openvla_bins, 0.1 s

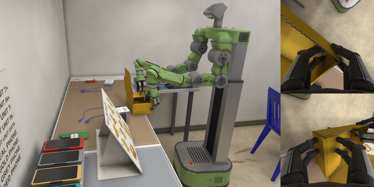R 13 4 1679, 10 97 -21, 20 -22 -95, 48, tips 18 -33 147, 18 31 147, -18 31 146, -18 -32 147. L 77 99 1507, -3 93 36, 79 24 -56, 3, tips 20 15 145, 18 -4 139, -18 -11 144, -18 13 144. Base. Camera 1464, 3 -93 -35

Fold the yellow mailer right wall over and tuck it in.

128 130 128 141 127 131 64 128 131 128 128 124 127 128 124 127 128 132 127 128 128 128 128 128 128 0 128 128 128 128 128 128 128 128 128 128 128 128 128 128 128
